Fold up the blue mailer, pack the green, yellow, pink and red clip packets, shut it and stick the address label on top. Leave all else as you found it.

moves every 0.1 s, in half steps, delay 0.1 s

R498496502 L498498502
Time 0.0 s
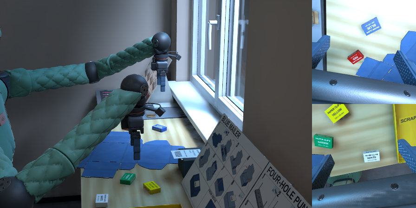C517 R483657615500600500513500401110e403654533 L505651794500600500513500401110e413648862

R498494502 L498494502
R498488502e510496506 L498488502e506494492
R498478502e508486506 L498478500e508484494
R496470502e508478506 L496470500e506476492
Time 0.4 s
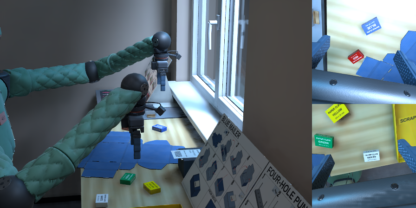C517 R483655615500600500513500401110e403652533 L506649794500600500513500401110e413645862

R496464502e510472506 L496464502e506470492
R498454502e512466507 L498454502e506464490
R498448502e514464509 L498450502e508462490
R498446502e514460509 L498446502e508458490
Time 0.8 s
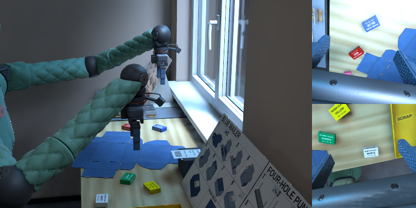C517 R483646615500600500513500401110e403644533 L505640794500600500513500401110e413637862

R498452502e512464507 L498454502e506460490
R498456502e510468506 L498460502e506464492
R498454502e510464506 L498456502e506462492
R498456502e508462506 L498456502e506462492
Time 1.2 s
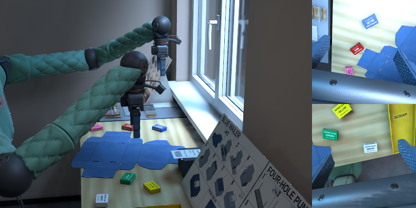C517 R483636615500600500513500401110e403635533 L506630794500600500513500401110e413628862

R496452502e510460506 L496452502e508460492
R496458502e510468506 L496458502e508466492
R498464502e510474508 L498464502e508470492
R498460502e510468508 L498462502e508466492
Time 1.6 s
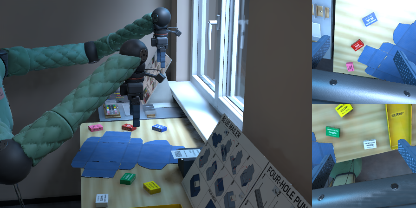C517 R483627615500600500513500401110e403626533 L505622794500600500513500401110e413619862

R498454502e510462506 L498456502e506460492
R496450502e512460507 L496452502e506458490
R496456502e512466509 L496456502e508464490
R498454502e512464509 L498456502e508462490
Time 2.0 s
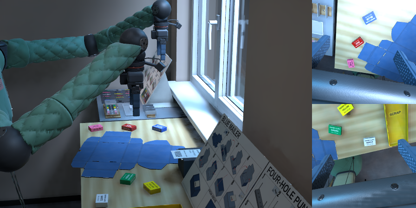C517 R483618615500600500513500401110e403617533 L505612794500600500513500401110e413610862

R498454502e512460509 L498454500e508458492
R498458502e510466506 L498458502e508464492
R498460502e512470509 L498462502e508468490
R498456502e512468509 L496458502e508464490
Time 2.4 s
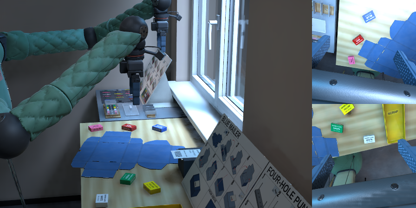C517 R483609615500600500513500401110e403608533 L506604794500600500513500401110e413601862

R498452502e512462509 L496452502e508458492
R496454502e512462507 L496454502e506460490
R496458502e510466508 L498460502e508464490
R498454502e512464509 L498456502e508462490
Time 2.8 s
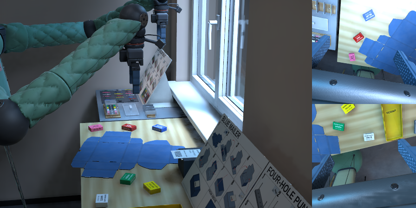C517 R483600615500600500513500401110e403599533 L505594794500600500513500401110e413592862

R498454502e512462509 L498456502e508460490
R496456502e510462506 L496456502e508460492
R496462502e510468506 L496464502e508468492
R496472502e512476509 L496472502e508476490
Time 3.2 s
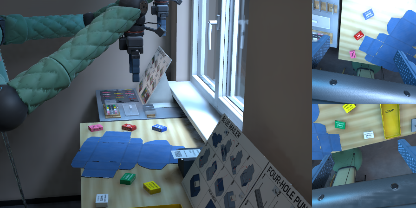C517 R483592615500600500513500401110e402590533 L505586794500600500513500401110e413583862

R498478502e510482508 L498480502e508482492
L498490502
hold
hold
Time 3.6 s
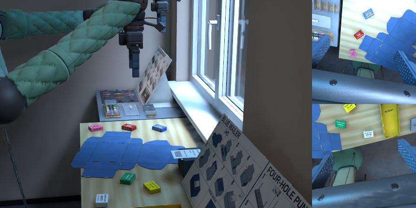C517 R483590615500600500513500401110e402587533 L505584794500600500513500401110e412581863

hold
hold
hold
B492501494
B477503483
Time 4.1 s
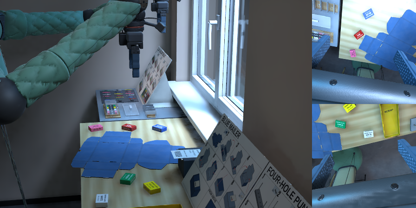C517 R483590614500600500513500401110e399587532 L506584794500600500513500401110e412580862

B463506474
B457507470
B457506471
B467504478
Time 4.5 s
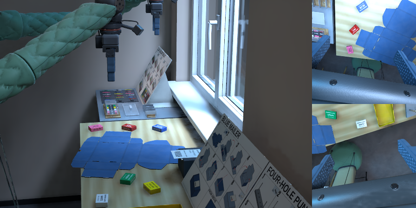C517 R457589601500600500505500400110e366586525 L494583777500600500505500400110e407580854

B483502488
hold
hold
hold
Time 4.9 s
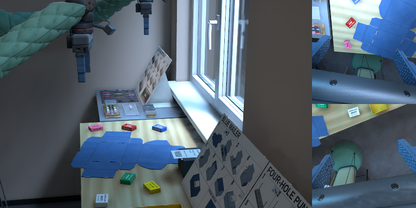C517 R449590597499600500502500400110e361587525 L492585772499600500502500400110e407581850

hold
hold
hold
hold
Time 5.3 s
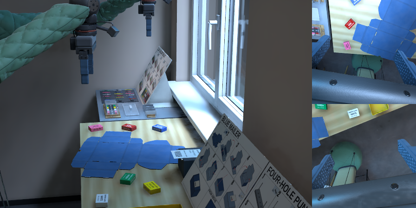C517 R447589596500600500502500400110e358586524 L490583772500600500502500400110e406580851

hold
hold
L498498502
R492494505
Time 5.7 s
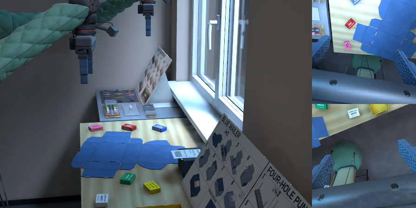C517 R449590597499600500502500400110e359587524 L492584772499600500502500400110e407581851

R491496511502500500500
R495502520506500502500
R502510532510502503500e521510511
R505514542512502503500e521506511
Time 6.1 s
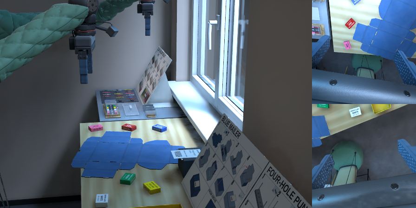C517 R448590599499600503502503400110e360587525 L491583772500600500502500400110e406580851

R502518554514502505500e527508514
R498520566518504507500e527512514
R497520576523506511500e533512518
R494520587527508512500e533516520
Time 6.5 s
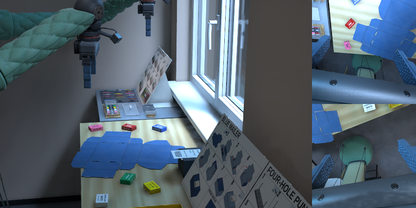C517 R449595612494599516499516401110e364588527 L491584772500600500502500400110e406580851

R490522595527510514500e536520522
R487520603529512518500e538514524
R483520613534514524500e542512525
R482514617534516530500e544514527
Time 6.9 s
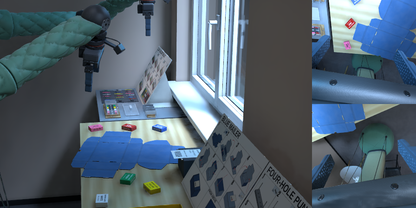C517 R447601633484592537487535407110e370590530 L491584772500600500502500400110e407580851

R478510622534518536500e546518531
R474504626535520540500e546516533
R470498628533524548500e546520535
R473492630532528554500e546520535
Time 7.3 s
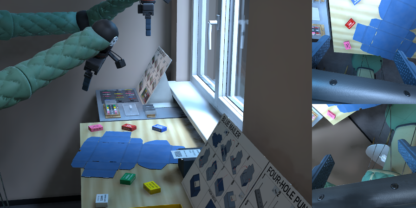C517 R443603660468572561463550422110e378593536 L491584772500600500502500400110e407580851

R476488628528530560500e549518539
R480486626524530567500e551518543
R486484623523532573500e549518543
R494486619517532581500e551518547
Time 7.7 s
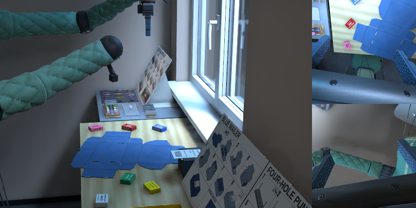C517 R438601687457540581426536443110e387595543 L491584772500600500502500400110e407580851

R504490614512534587500e549520547
R513498607508534590500e547520549
R521512601502532594500e545518547
R529528600497534600500e548516553
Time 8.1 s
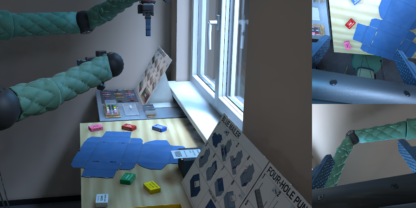C517 R440601711463506593408482465110e397597552 L491584772500600500502500400110e406580851

R534546596493534603500e546518553
R536562586489534601500e544514553
R535580580483534601500e541512551
R533590572479536600500e542510555
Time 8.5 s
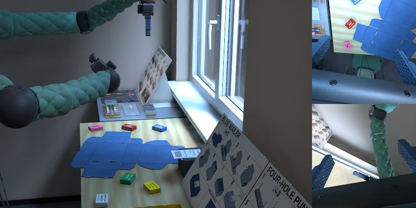C517 R448612731488494599443419489110e405599563 L491584772500600500502500400110e406580851

R528596562476536594500e540506553
R523590551475536584500e537498552
R517584541473538576500
R508576530472536568500
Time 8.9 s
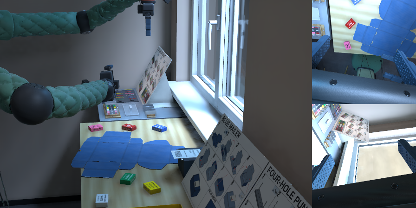C517 R455633744513513598508401512110e413599573 L491584772500600500502500400110e406580851

R503568520472536562500
R497562514472534554500
R486558507471532550500e529486544
R480556499471534550500e527486542
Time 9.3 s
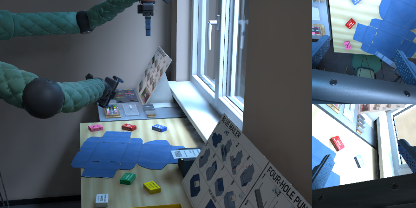C517 R455648749526542587555419523110e418598581 L491584773500600500502500400110e406580851

R472554494469532546500e527480542
R467550488469530542500e527474542
R461548483468528538500e525480544
R456542477466528536500e523482539
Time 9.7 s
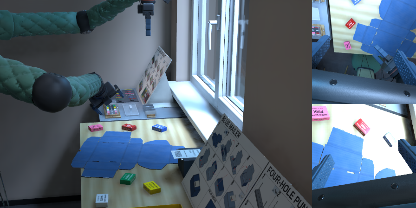C517 R449661747525568568583448521110e423595588 L491584773500600500502500400110e406580851

R454536473466526534500e521484539
R454530469468524528500
R452526469470522526500
R452520467470522524500
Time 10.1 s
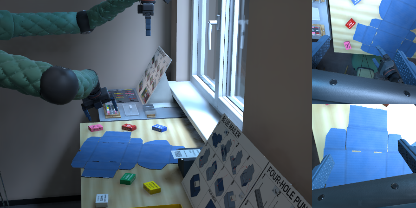C517 R440669741518588545596474512110e426591595 L491584773500600500502500400110e407580851

R456514467471518520500
R458510469471516518500e512498529
R462508468473514516500
R464504470477512514500
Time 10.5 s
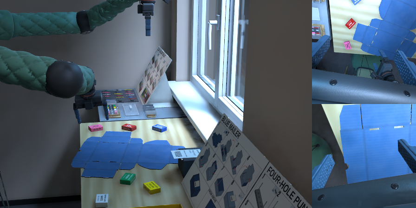C517 R431673734509597523600491502110e428589600 L491584773500600500502500400110e407580851

R468500474479512509500
R472498476480510507500
R477496480484508507500e505502516
R479496483486506507500e503510512
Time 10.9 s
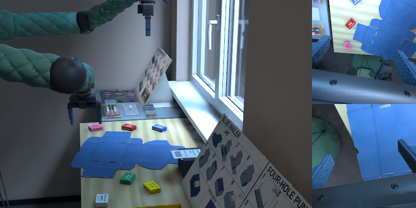C517 R425673729503600507600497494110e430587603 L491584773500600500502500400110e407580851

R483498485490504505500e503506510
R489498489492502503500e503502508
R494498494
hold
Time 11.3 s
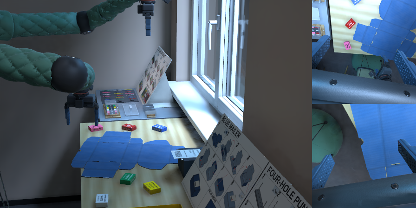C517 R422673727500600500600500492110e430587605 L491584772500600500502500400110e407580851

R496498498
R498496498500502500500
hold
R498498498 L496502494
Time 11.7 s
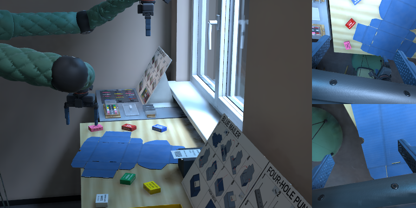C517 R422673727500600500600500491110e430587605 L491584773500600500502500400110e407580851

L480534477501502508500e502492498
L465568460501502516500e500472502
L461580454501502518500e502464500
Re500506502 L461584454499502520500e506464494
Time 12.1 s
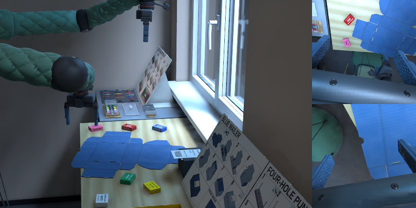C517 R422673727500600500600500491110e430587605 L487594767492600501501501400110e405575852

Re500502502 L459582455499504520500e511468485
L459582455499504520500e518502477
L459586453499502520500e524530470
L461586452501502518500
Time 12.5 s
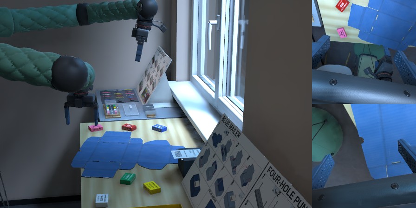C517 R422673726500600500600500491110e430587605 L478613757477597501498501400110e407573850

L461586452501504518500
L459582453499504520500
L457586453499502520500
L461584454501502518500
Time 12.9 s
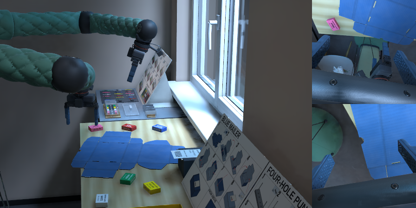C517 R422673727500600500600500491110e430587605 L470633748463593502496501400110e411584844

L461582454501504518500e523550454
L459584453501504520500e521552453
L461584454501502520500e519560451
L459588453499502520500e517562451
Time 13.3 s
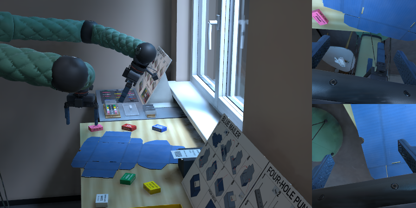C517 R422673727500600500600500491110e430587605 L462652738450586504493501400110e415595836

L461582454499502518500
L463576456501504516500
L476546474501502510500
L491514491
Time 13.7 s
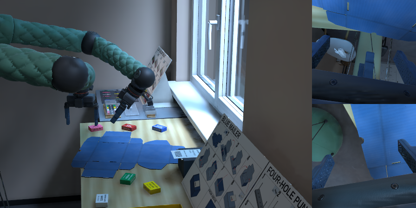C517 R422673727500600500600500491110e430587605 L454670728439579506491500400110e417605828

hold
hold
hold
hold
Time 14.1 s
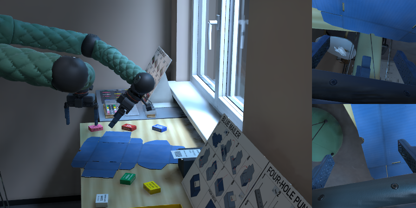C517 R422673727500600500600500491110e430587605 L454670728439579505491500400110e417606828

L498494498
L496494496
hold
hold
hold
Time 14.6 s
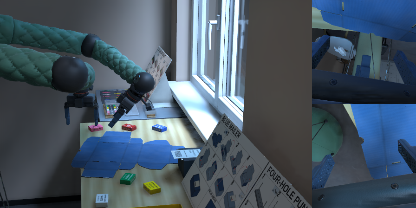C517 R422673726500600500600500491110e430587605 L454670728439579505491500400110e417605828

R486532501500500502460 L496542502500500500480
R476568504500500504460 L496588506
R472584506500500506460 L494606506e496550476
R474578506502500506460 L496598506
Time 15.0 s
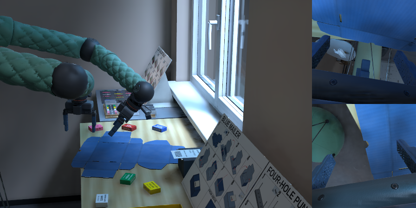C517 R418685727497600500600503491085e430596607 L453686729438578505491500400110e415613827

R478564503502500504460 L494576504502502498500
R484548501500500502460e497532510 L494550502
R490536501500500500460 L494534500500500498500
R496524500500500500474 L494528500
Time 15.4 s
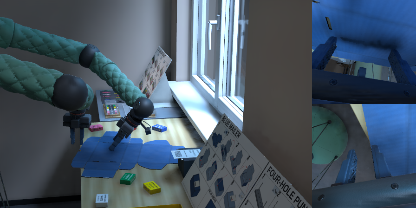C517 R415698728495600500599505491005e429603609 L452699730439579506491500400090e414619825

R498510498 L494518500
R500504498
hold
hold
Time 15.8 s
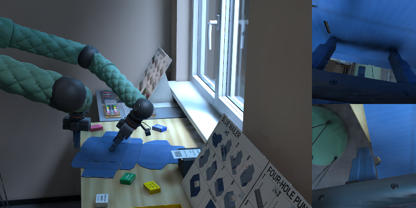C517 R414699728495600500599505491000e429605609 L452699730438579506491500400090e414619824

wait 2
R498496498
R498494498
R498494498
hold
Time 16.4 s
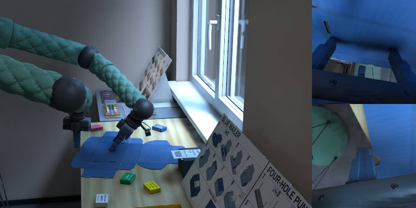C517 R414699728495600500599505491000e429605609 L452699730438578506491500400090e414619824

hold
R500506500
R502514500502500498500 L492520501
R508510499
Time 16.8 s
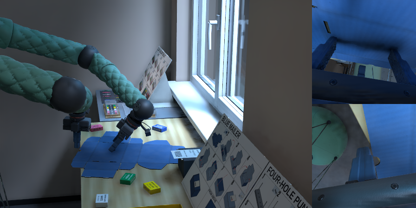C517 R415701728495600501599505491000e428606609 L452699730438578506491500400090e414619824

R514500497500500500500
R512492499
R512484499
R514474499
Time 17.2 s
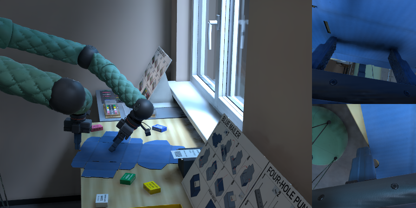C517 R415701728493600501599507492000e428606609 L452699730438578506491500400090e414619824

R514464497
R514468497499500490500
R516470497499500484500
R516470499499500480500
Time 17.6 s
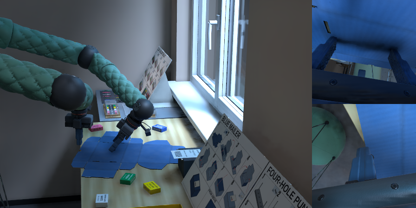C517 R418694728499600500600501491000e429601608 L453699730438578506491500400090e414619824

R518472499499500478500e509470509
R522476497498500474500
R526478496498500472500
R528484496498500470500
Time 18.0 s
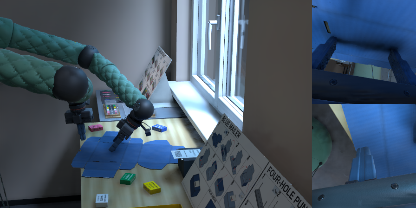C517 R423689727518598499598482492000e431595610 L453699730438578506491500400090e414619824

R532486496496502470500
R534488496496500468500
R536492496498500466500
R536498496498500466500e505496520
